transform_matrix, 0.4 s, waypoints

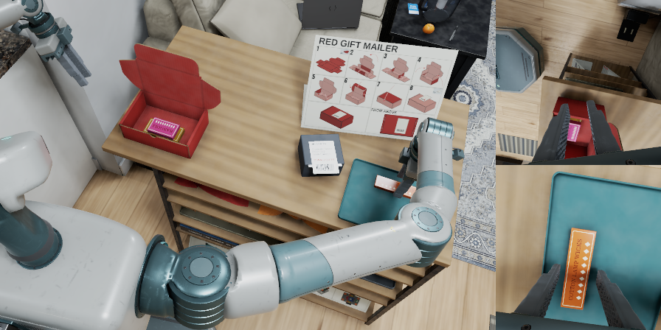R 598 -685 896, 0 0 -100, -99 14 0, 59. L 664 298 1041, -5 -34 -94, 97 20 -12, 29. Base. Camera -106 -340 2003, 51 9 -85, 21 -98 3
right matrix: -0.142 -0.990 -0.002 0.598 -0.990 0.142 0.002 -0.685 -0.002 0.002 -1.000 0.896; gripper: 0.059
left matrix: -0.227 0.973 -0.045 0.664 0.919 0.199 -0.339 0.298 -0.321 -0.119 -0.940 1.041; gripper: 0.029
base: 0.000 0.000 0.000

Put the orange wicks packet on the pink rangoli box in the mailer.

right matrix: -0.142 -0.990 0.000 0.594 -0.990 0.142 0.001 -0.685 -0.001 0.000 -1.000 0.883
